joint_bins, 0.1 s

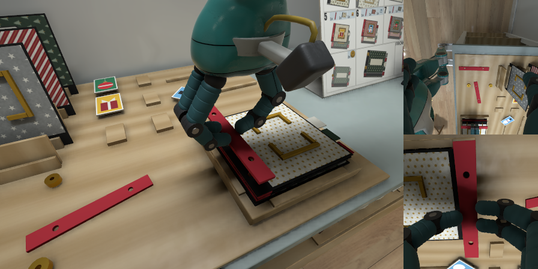R joints 76 55 -74 126 78 -84 -5, 337 -129 83, 1 0 -100, -4 100 0, 14, tips 0 -18 130, 12 13 130, -12 13 130. L joints 107 106 -68 125 -59 102 47, 289 343 354, 1 0 -100, 100 0 1, 126, tips 0 75 145, 12 -74 147, -12 -74 147. Torso joints 482. Base. Head -22 42. Camera 186 -31 244, 69 -28 -67, -37 -93 0

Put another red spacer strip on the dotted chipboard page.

127 129 128 128 128 129 127 0 128 128 128 128 128 128 128 128 128 128 128 128 128 128 128 128 255 128 128 128 128 128 128 128 128 128 128 128 128 128 128 128
